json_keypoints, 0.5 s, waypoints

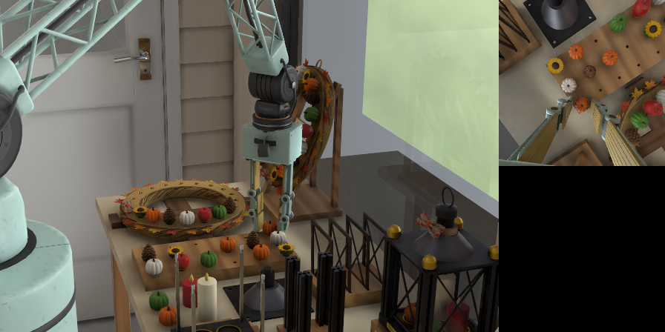R 562 -653 60, -1 1 -100, 67 74 0, 46. Base. Camera -1123 -54 858, 89 -29 -35, -31 -95 1
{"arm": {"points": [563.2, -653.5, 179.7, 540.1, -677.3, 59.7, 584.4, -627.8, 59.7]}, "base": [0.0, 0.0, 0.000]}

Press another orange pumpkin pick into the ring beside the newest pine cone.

{"arm": {"points": [561.5, -651.8, 175.7, 554.6, -659.1, 55.7, 567.9, -644.2, 55.7]}}
